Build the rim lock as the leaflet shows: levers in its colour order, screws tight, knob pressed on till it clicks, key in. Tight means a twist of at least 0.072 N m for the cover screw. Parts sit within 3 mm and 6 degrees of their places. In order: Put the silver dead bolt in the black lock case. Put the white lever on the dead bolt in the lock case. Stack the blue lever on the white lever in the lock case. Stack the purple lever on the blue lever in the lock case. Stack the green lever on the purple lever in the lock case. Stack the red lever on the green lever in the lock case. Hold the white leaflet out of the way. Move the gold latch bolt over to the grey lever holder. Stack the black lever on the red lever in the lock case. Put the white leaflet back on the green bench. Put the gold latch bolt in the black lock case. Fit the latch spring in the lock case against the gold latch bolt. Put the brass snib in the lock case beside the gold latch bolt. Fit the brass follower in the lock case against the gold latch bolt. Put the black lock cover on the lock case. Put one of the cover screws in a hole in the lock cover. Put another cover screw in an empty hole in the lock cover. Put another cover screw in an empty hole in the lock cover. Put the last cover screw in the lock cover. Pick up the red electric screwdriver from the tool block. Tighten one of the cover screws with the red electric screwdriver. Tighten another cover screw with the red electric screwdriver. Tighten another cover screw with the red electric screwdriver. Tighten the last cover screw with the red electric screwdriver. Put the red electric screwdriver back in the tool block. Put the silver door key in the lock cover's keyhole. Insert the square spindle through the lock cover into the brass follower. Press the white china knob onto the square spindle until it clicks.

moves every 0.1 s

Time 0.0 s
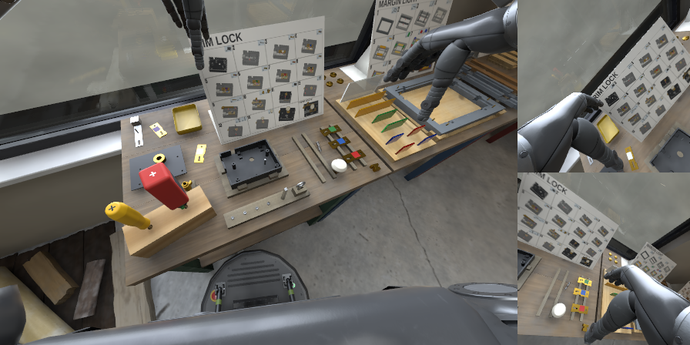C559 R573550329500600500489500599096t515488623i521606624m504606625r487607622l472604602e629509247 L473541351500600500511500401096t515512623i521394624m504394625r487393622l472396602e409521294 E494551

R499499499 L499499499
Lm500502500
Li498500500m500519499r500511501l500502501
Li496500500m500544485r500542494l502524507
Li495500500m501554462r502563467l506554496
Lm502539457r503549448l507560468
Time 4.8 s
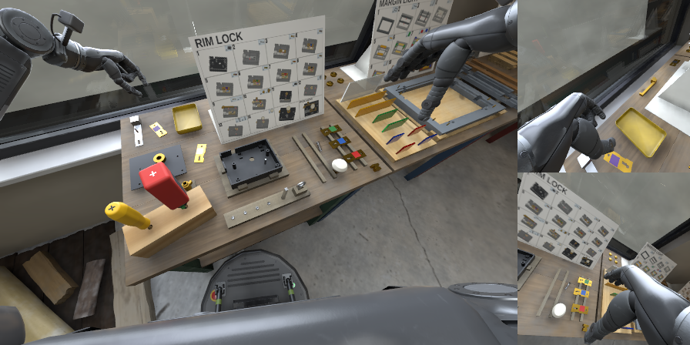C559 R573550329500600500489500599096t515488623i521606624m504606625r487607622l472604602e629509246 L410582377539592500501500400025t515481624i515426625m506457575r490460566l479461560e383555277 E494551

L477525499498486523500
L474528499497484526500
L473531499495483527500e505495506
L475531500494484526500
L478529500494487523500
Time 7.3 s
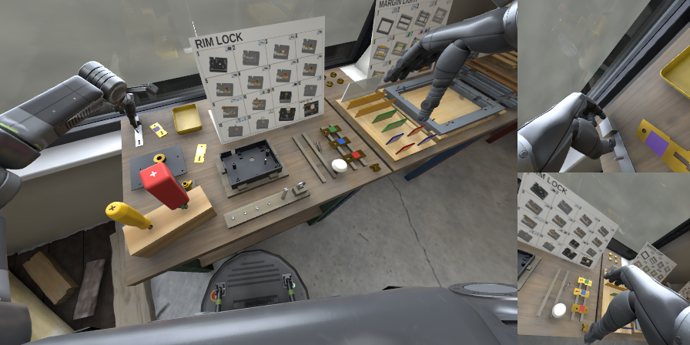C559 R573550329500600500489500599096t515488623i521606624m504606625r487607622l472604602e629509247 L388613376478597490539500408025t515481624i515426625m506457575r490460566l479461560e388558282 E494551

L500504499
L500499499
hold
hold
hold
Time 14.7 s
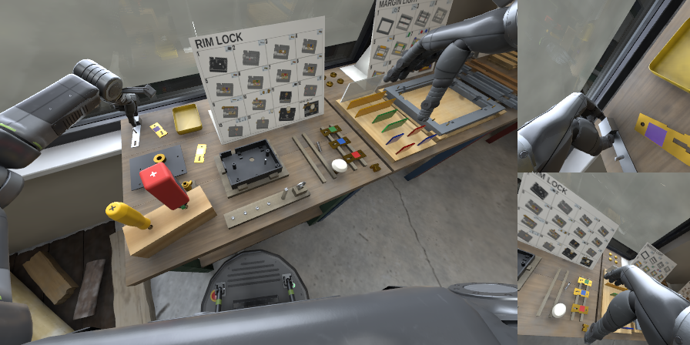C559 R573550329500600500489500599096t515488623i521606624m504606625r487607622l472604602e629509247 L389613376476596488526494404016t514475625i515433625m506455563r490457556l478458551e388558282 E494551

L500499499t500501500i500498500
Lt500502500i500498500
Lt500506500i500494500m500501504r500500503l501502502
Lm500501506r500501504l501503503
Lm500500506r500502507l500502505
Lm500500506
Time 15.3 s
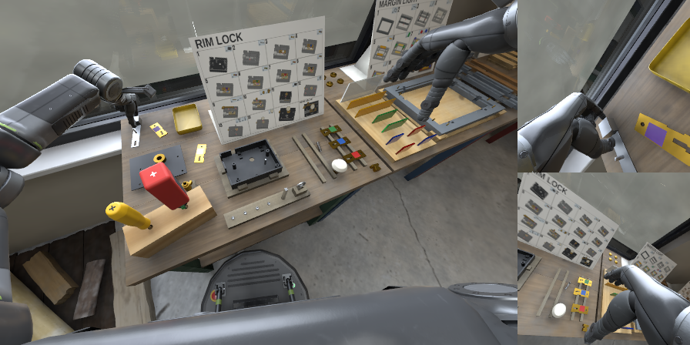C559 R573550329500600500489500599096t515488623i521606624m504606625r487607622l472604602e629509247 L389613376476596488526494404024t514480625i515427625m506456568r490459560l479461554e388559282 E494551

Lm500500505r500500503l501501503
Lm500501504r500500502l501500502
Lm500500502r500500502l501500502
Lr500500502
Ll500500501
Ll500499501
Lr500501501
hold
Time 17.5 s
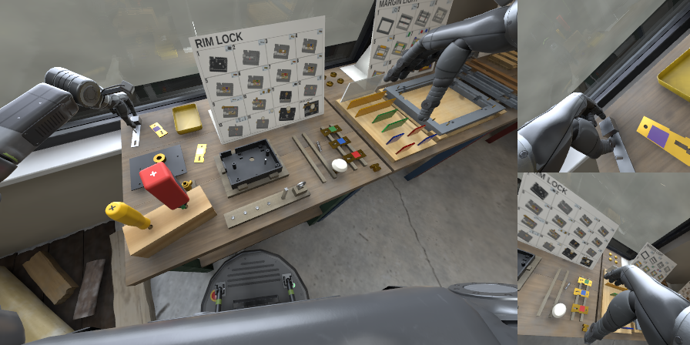C559 R573550329500600500489500599096t515488623i521606624m504606625r487607622l472604602e629509247 L388613376499600501526501404025t514481625i515426625m506456574r490460566l479461559e382560274 E494551

hold
hold
Lt500496500i500503500
Lt500494500i500505500
Li500505500
Lt500495500i500506500
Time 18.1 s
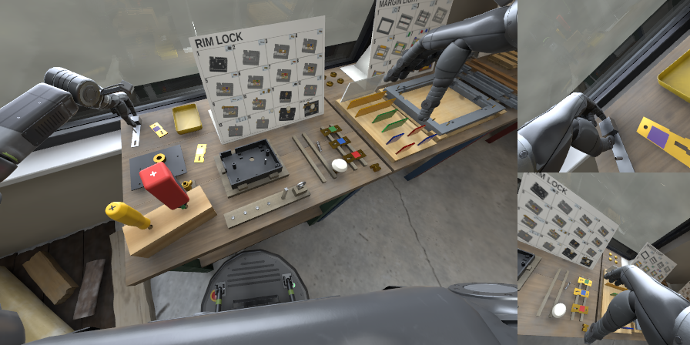C559 R573550329500600500489500599096t515488623i521606624m504606625r487607622l472604602e629509247 L388613376500600501526501404018t515476625i515430626m506456574r490460566l479461559e382560274 E494551

Lt500495500i500506500
Lt501500500i500506500
Lt500498499i500502499
Lt501490497i501509497m500500499r500500498l500500499
Lt502482495i503515495m500500497r500500497l500500497
Lt502478494i503519494r500500497
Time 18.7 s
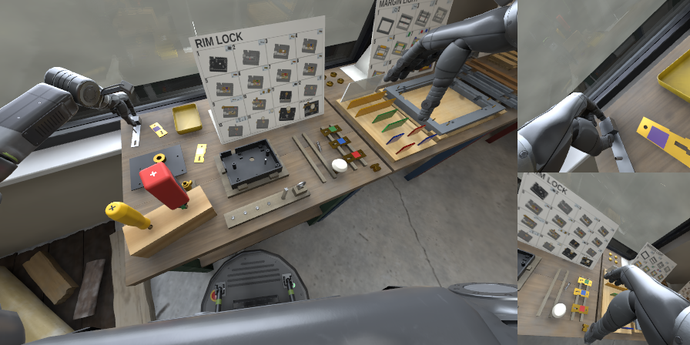C559 R573550329500600500489500599096t515488623i521606624m504606625r487607622l472604602e629509247 L388613376500600500526500404013t515473624i515435625m506456573r490460565l479461558e382560274 E494551

Lm500500497r500500497l501499497
L500496499t502480494m500500497r500500497
L500492499m500500497r500500497l501499498
L500487499t502481494i503520493m500500497r500500497l500500498
L501482499
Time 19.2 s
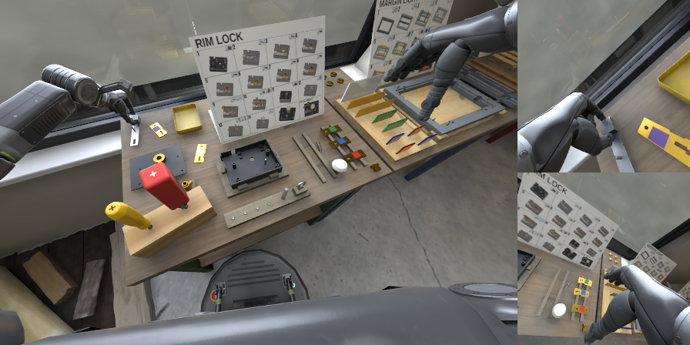C559 R573550329500600500489500599096t515488623i521606624m504606625r487607622l472604602e629509246 L388610376500600501526501404012t515472624i515435625m507456568r490460560l479459554e382559274 E494551

L501480499m500500497r500499497l500500498
L500480499
L499485499m500500497l500499498
L500490499m500499498r500499499
L500494499
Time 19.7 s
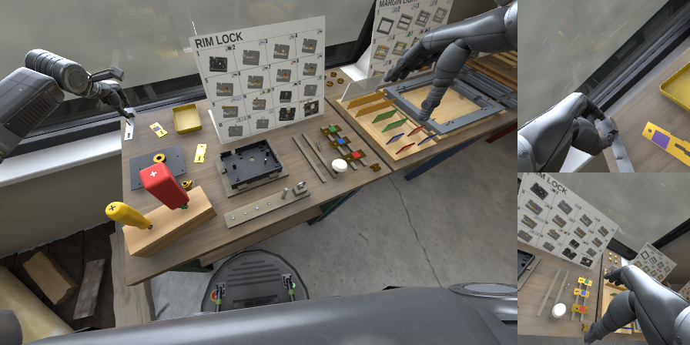C559 R573550329500600500489500599096t515488623i521606624m504606625r487607622l472604602e629509247 L388603376500600501527501404012t515472624i515435625m507456564r490459557l478459551e381557274 E494551

hold
Lm500500499r499499499
hold
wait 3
R500496498 L501495499
R500488497e499488497 L501486499e506502500
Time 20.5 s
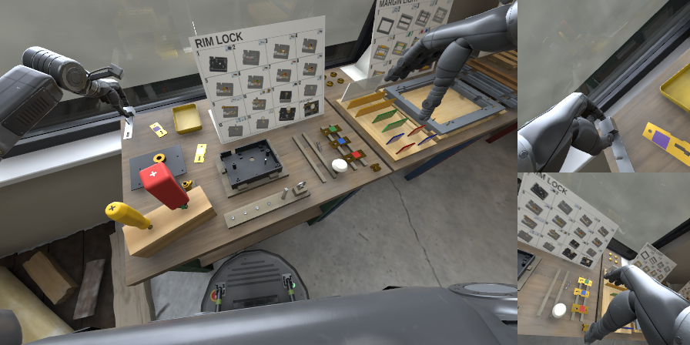C559 R573549329500600500489500599096t515488623i521606624m504606625r487607622l472604602e629509246 L388602376500600501526501404012t515472624i515435625m507455562r490458556l478459551e381557274 E494551

R501479497501500500500e498476495 L500476499e511502500
R501472497e497467494 L500470499501500500500e514498501
R500473498e496468496 L500473498e515495502
R500476500e496469498 L501476499e515493503
R500480501e497471499 L500481500499500500500e515492503
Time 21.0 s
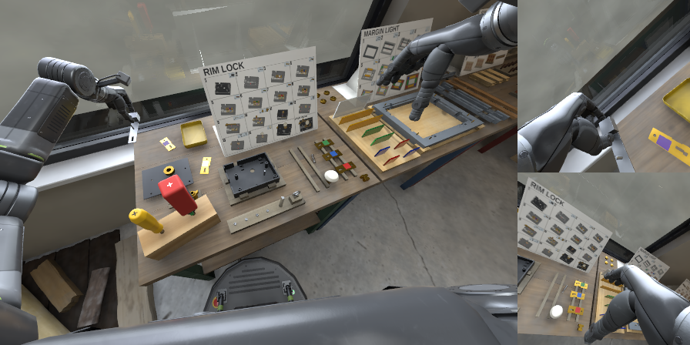C555 R572549336500600500489500599096t515488623i521606624m504606625r487607622l472604602e627508251 L387602383500600501526501404012t515472624i515435625m507455562r490458556l478459551e387569282 E494551

R500486501e498475500 L500487500e516493503
R500493501e499484501 L500494500e514500503
R500498500500500500500e500494502 Le508504502
hold
L500497499
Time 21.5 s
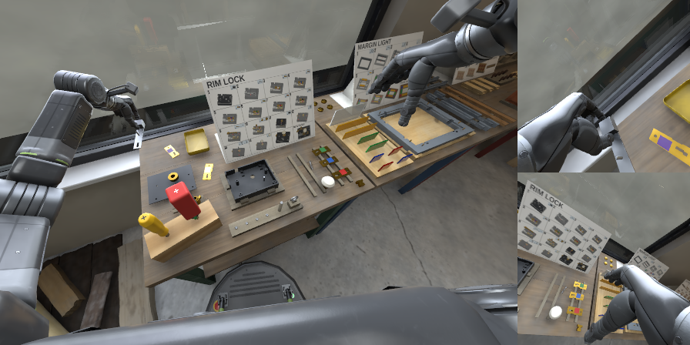C554 R572553339500600500489500599096t515488623i521606624m504606625r487607622l472604602e626507254 L387606386500600501526501404012t515472624i515435625m507455562r490458556l478459551e392574285 E494551

R500498498500500500500
hold
L502496494
L504494489500501500500
L507491479499503500500
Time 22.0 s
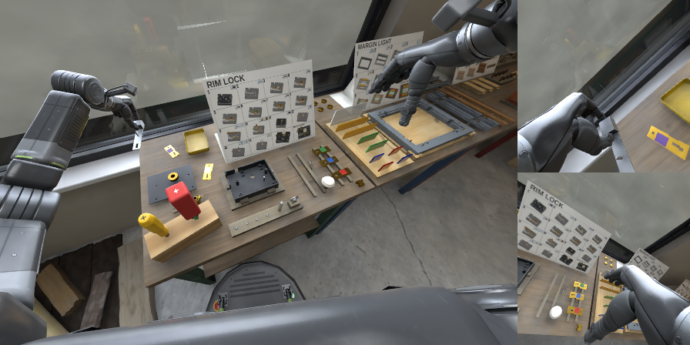C554 R572553338500600500489500599096t515488623i521606624m504606625r487607622l472604602e626507254 L388605383500600501525501403012t515472624i515435625m507455562r490458556l478459551e390575283 E494551

L510488470499504500500
L513486461500504500500t501481494r500499499
L516484454500505500500
L517482450499505499500
L517482450499506499500
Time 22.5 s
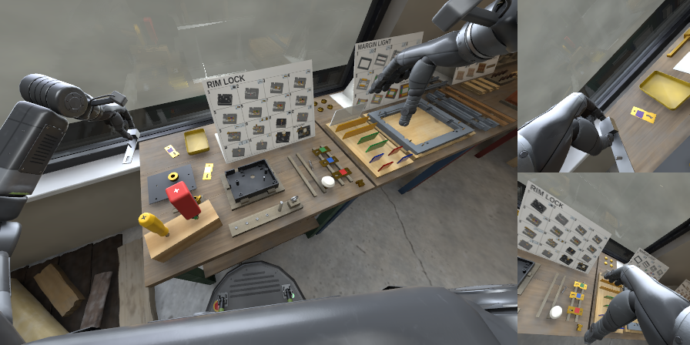C554 R572553339500600500488500599096t515488623i521606624m504606625r487607622l472604602e626507254 L395598362499600501518501402012t514472624i515435625m507455562r490457556l478459551e379576268 E494551

L515484455499505499500
L513487462499505500500
L510490472
L507493482499502499500
L503496491
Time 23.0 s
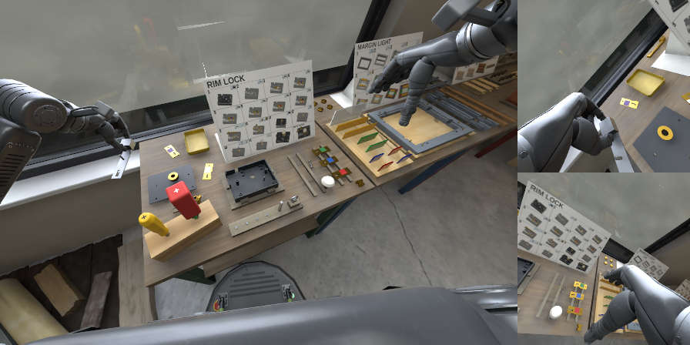C554 R572553339500600500488500599096t515488623i521606624m504606625r487607622l472604602e626507254 L401593347500600501512501401012t514472624i515435625m507455562r490457556l478459551e373574256 E494551

hold
hold
L500498500
hold
B500497500
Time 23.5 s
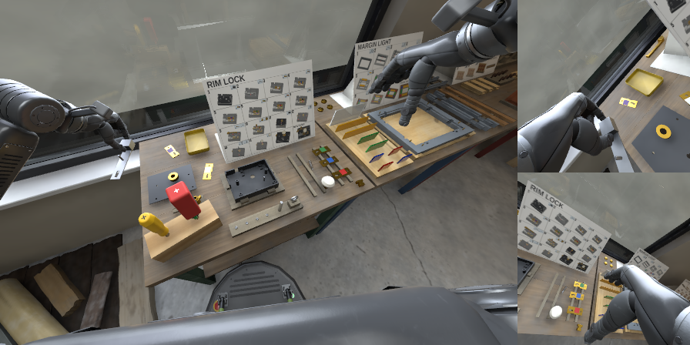C554 R572553339500600500489500599096t515488623i521606624m504606625r487607622l472604602e626507254 L401593346500600500512500401012t514472624i515435625m507455562r490457556l478459551e372574256 E494551

B500491500
B499483500
B499475501
B499468501
B498462501
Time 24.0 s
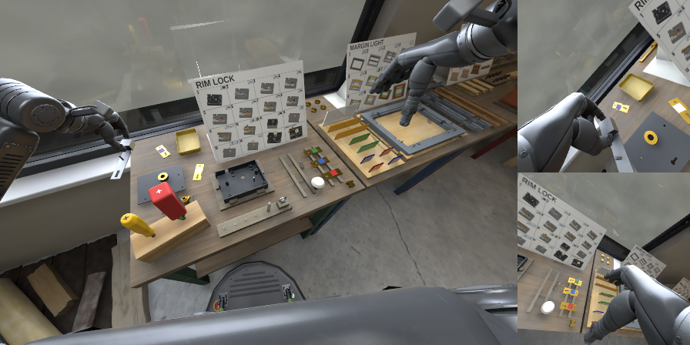C554 R572552339500600500489500599096t515488623i521606624m504606625r487607622l472604602e625507254 L401593346500600500511500401012t514472624i515435625m507455562r490457556l478459551e371574256 E494551

B498456501
B498451501
B498445501
B497440501
B497436501
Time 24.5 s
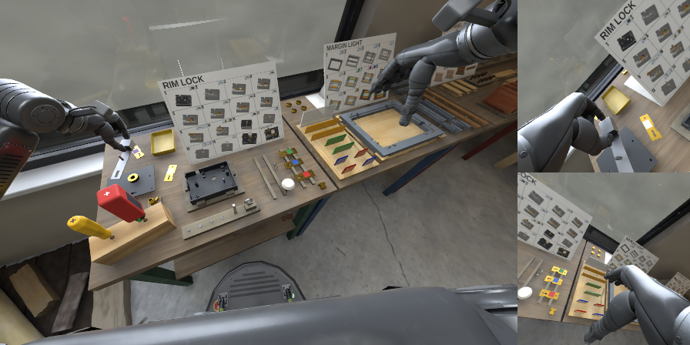C554 R572552339500600500489500599096t515488623i521606624m504606625r487607622l472604602e624507254 L401593346500600500512500401012t514472624i515435625m507455562r490457556l478459551e370574256 E494551

B497434501
B498431502
B498431502
B497431501
B497430501
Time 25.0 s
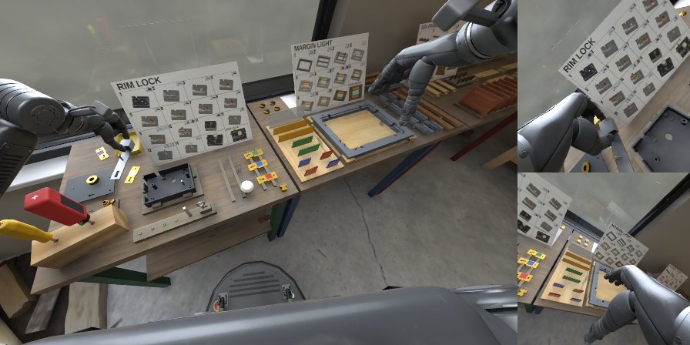C554 R572553339500600500489500599096t515488623i521606624m504606625r487607622l472604602e623507254 L401593346500600500512500401012t514472624i515435625m507455562r490457556l478459551e369574255 E494551

B497430502
B497433502
B497435501
B497438501
B498443501
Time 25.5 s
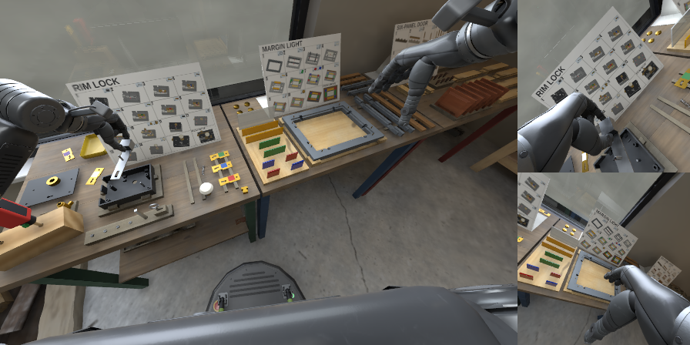C554 R572553339500600500488500599096t515488623i521606624m504606625r487607622l472604602e623507254 L401593346500600500512500401012t514472624i515435625m507455562r490457556l478459551e369574255 E494551

B498446501
B498453501
B498458501
B499465501
B499471501
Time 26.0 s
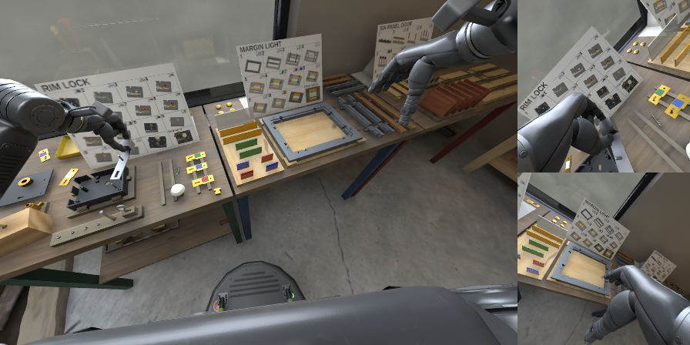C554 R571553339500600500488500599096t515488623i521606624m504606625r487607622l472604602e624506254 L400593346500600500512500401012t514472624i515435625m507455562r490457556l478459551e370574256 E494551

B499479501
B499486500
B500493500
hold
hold
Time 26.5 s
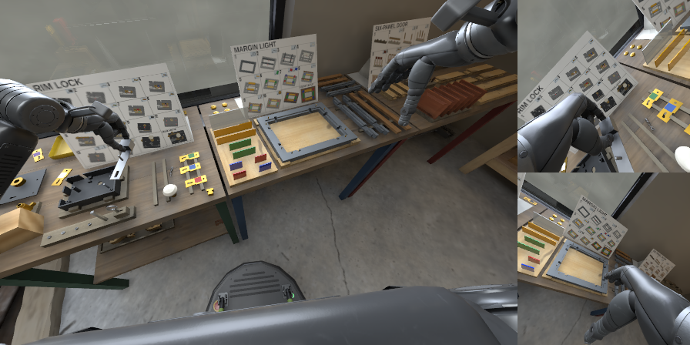C554 R571553339500600500488500599096t515488623i521606624m504606625r487607622l472604602e626506254 L400593346500600500512500401012t514472624i515435625m507455562r490457556l478459551e372574256 E494551

hold
hold
hold
E504500
E522500
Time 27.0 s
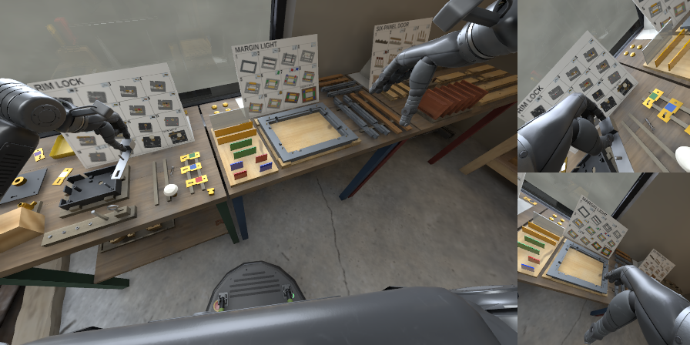C554 R573553338500600500489500599096t515488623i521606624m504606625r487607622l472604602e626507253 L402593347500600500511500401012t514472624i515435625m507455562r490457556l478459551e372574257 E494551

E551500
E586500
E615500
E634500
E637500
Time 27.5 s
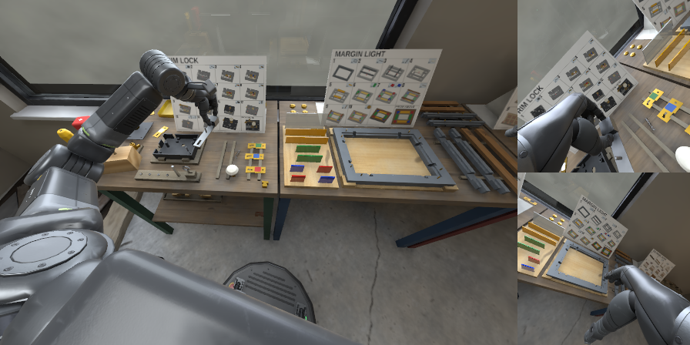C554 R614553290500600500539500592096t515488623i521606624m504606625r487607622l472604602e620507190 L469593381500600500461500408012t514472624i515435625m507455562r490457556l478459551e400574317 E523551

E626500
E600500
E565500
hold
hold
